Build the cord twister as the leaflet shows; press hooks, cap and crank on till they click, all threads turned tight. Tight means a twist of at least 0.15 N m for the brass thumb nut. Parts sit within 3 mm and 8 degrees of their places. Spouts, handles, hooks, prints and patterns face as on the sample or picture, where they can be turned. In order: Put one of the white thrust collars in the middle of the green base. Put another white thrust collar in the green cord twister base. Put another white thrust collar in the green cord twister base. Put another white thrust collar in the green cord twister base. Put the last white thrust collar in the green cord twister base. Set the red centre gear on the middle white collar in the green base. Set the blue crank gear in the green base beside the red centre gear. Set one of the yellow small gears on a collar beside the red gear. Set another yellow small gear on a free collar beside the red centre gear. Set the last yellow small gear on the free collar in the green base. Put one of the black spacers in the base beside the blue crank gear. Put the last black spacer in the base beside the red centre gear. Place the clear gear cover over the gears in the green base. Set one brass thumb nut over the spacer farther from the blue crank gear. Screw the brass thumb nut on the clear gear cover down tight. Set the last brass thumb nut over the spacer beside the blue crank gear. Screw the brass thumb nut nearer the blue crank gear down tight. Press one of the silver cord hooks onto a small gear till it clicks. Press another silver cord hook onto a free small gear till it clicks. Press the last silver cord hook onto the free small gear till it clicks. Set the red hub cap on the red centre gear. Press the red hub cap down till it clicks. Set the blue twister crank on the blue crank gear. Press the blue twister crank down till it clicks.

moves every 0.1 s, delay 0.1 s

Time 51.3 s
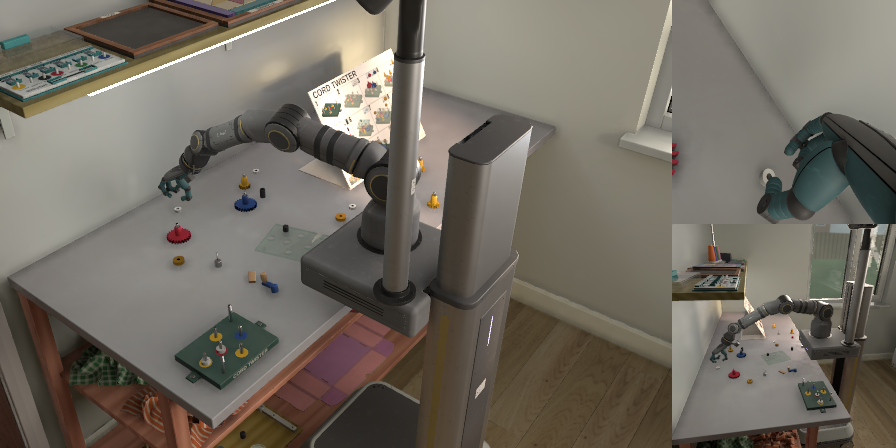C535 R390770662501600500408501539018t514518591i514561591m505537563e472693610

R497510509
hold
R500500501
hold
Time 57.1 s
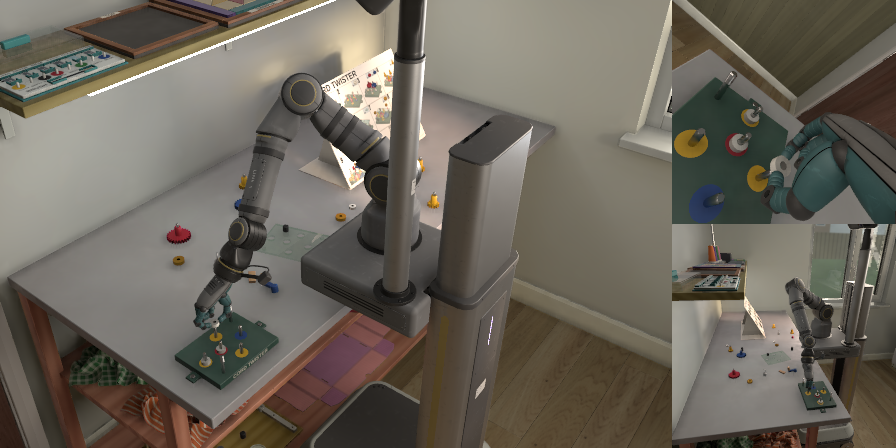C535 R433768532500600500420500440008t515524591i515552592m505537559e480664597

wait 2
R500502502500500501500
R499505502
R499508502
R499510502
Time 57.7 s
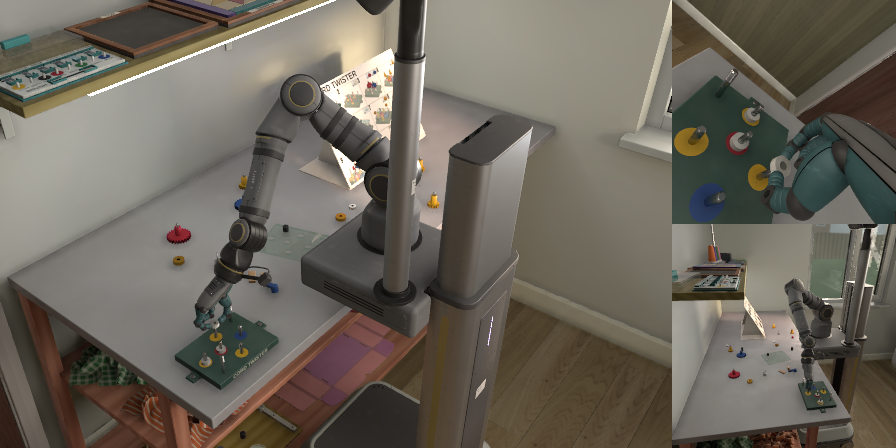C535 R433769532499600500420499440008t515524591i515552592m505537559e479666598

R500512502e493511502
R500515501
R501517501
R501517500
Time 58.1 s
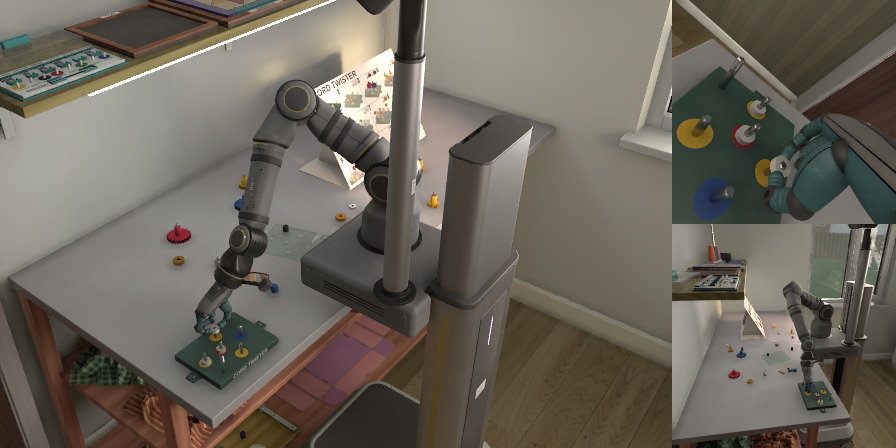C535 R433775532499600500420499440008t515524591i515552592m505537559e476670599

R501512501
hold
hold
hold
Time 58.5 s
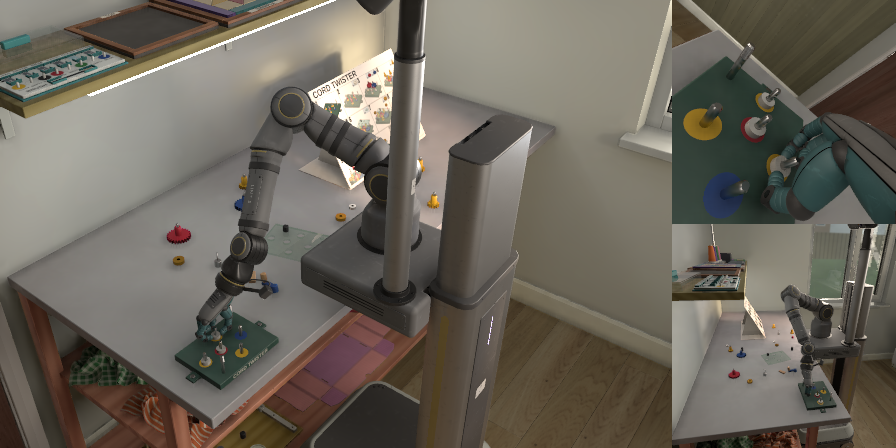C535 R433777533499600500420499440008t515524591i515552592m505537559e474674600

hold
Ri500499500
Rt500499500i500499500
Ri500501500
Rt500498500i500502500
Rt500497500i500503500
Rt500497500i500503500
Rt499495500i499507500m500500502
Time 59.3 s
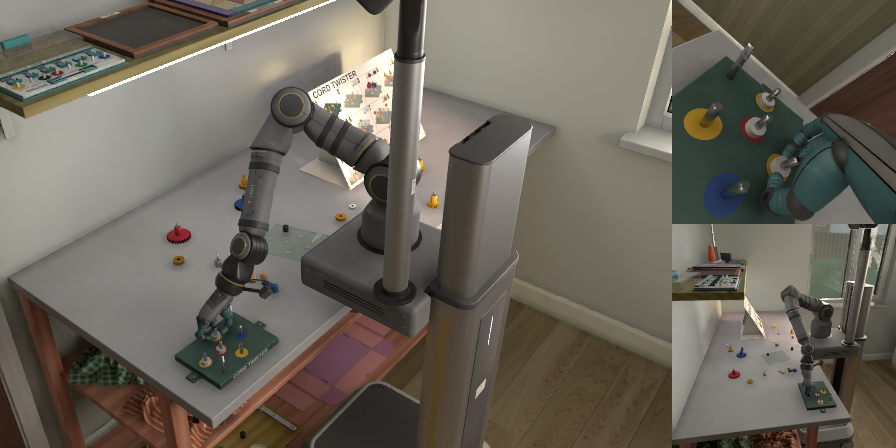C535 R433777533499600500420499440012t515521591i515554592m505537559e474674600

Rt499497500
Rm500500503
Rm500500503
R500494501i500502500m500500503
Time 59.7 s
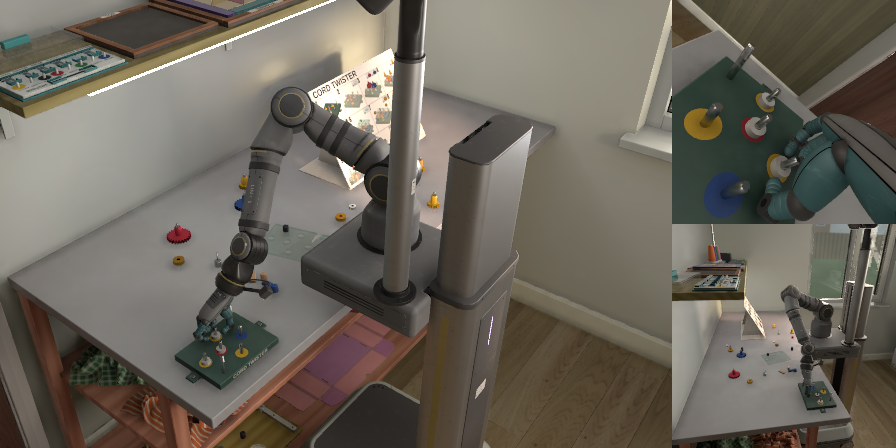C535 R433777532499600500420499440018t514518591i514560592m505537562e475674600

R500484501
R500468503500501500500i500501500
R500452506500503500500i500499500m500500499
R499449520500505500500e540447487
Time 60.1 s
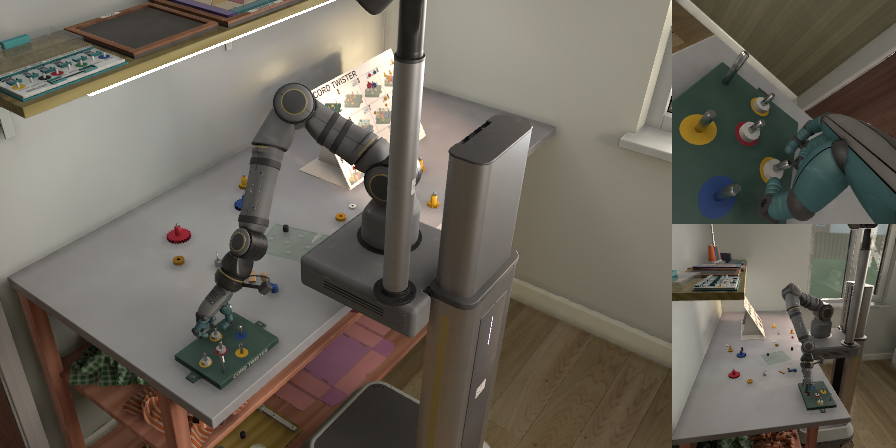C535 R433771533499600500420499440019t514518591i514562592m505537563e479665599

R497458539500507500500
R496474557500507500500
R495488568500507500500
R496496571500506500500
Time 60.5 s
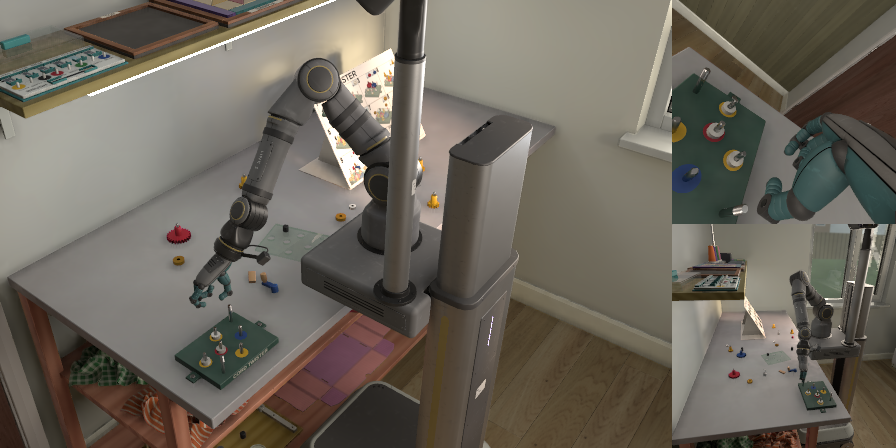C535 R431758546499600500416499446018t514518591i514561592m505537562e492653601

R496499572500506499500
R501500572500506499500
R508500571500506500500
R518500569500506500500
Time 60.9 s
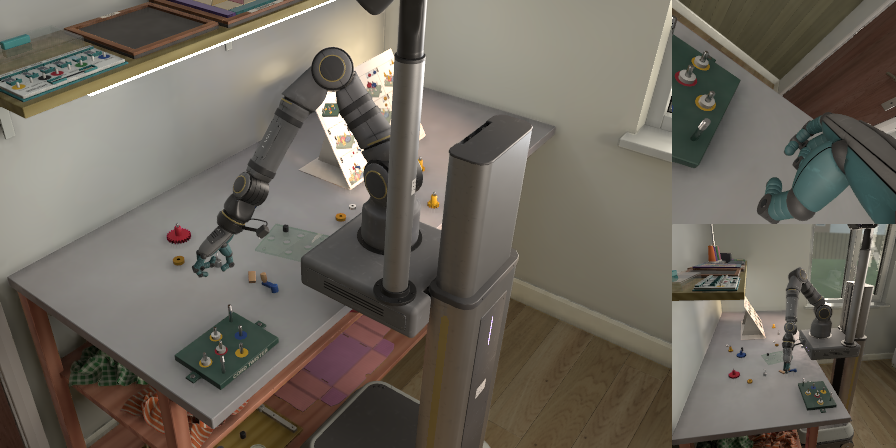C535 R430757569499600500412499452018t514518591i514561592m505537562e500653610

R528500565500506500500
R537500560500506500500
R544500556500506500500
R548500553500507499500
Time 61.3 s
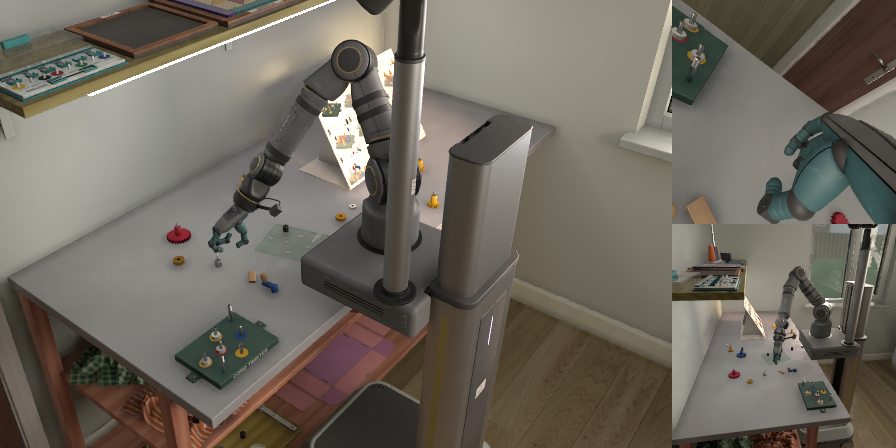C535 R439757591499600500409499459018t514518591i514561592m505537562e515652619

R549500552500507499500
R549500551500506499500
R550500552500506500500
R550500552500506499500
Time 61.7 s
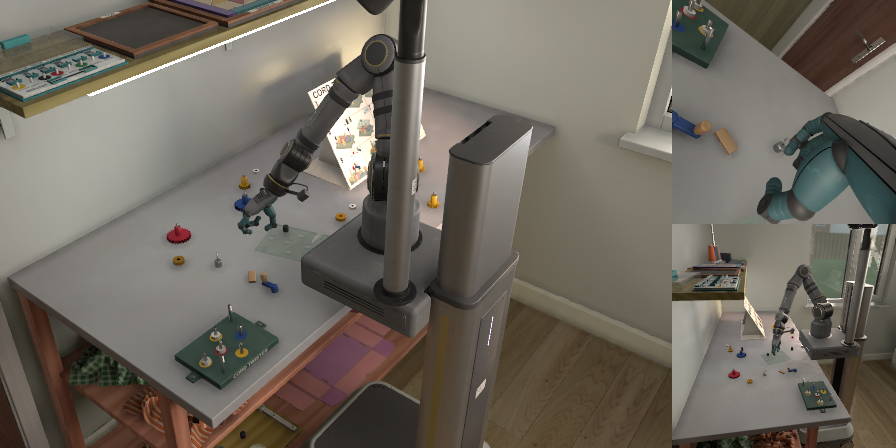C535 R455757609499600500406499465018t514518591i514561592m505537562e531650619

R550500552500506499500
R549499551500506499500
R549499551500506500500
R549500551500506499500
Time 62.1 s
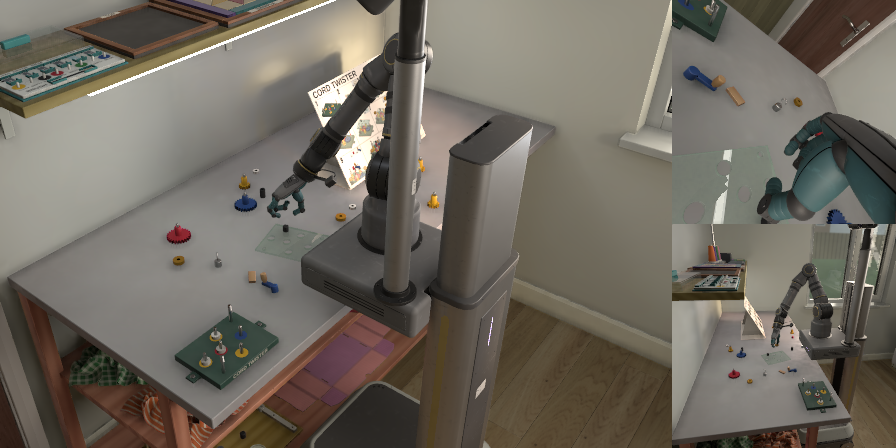C535 R472757626499600500404499472018t514518591i514561592m505537562e539648615

R550500552500506499500
R550500552500506499500
R550500552500506499500e507504505
R549501552500506499500e506507509
